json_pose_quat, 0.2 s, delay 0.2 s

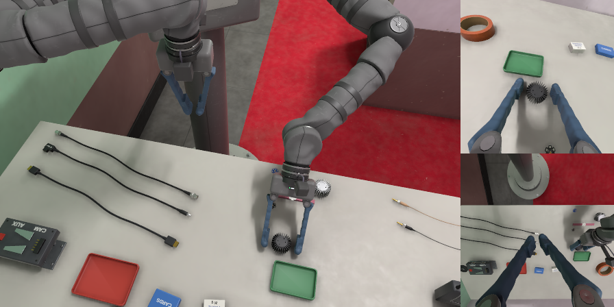R 389 -110 262, 0 0 -100, 38 93 0, 9. L 658 8 22, 63 -39 -67, -52 -85 1, 62. Camera 913 -186 820, -55 16 -82, 31 95 -2
{"right": {"position": [0.389, -0.110, 0.262], "rotation": [0.001, -0.193, -0.981, -0.002], "gripper": 0.009}, "left": {"position": [0.658, 0.008, 0.022], "rotation": [0.114, 0.880, -0.248, 0.389], "gripper": 0.062}}

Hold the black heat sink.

{"right": {"rotation": [0.001, -0.194, -0.981, -0.001]}, "left": {"gripper": 0.034}}
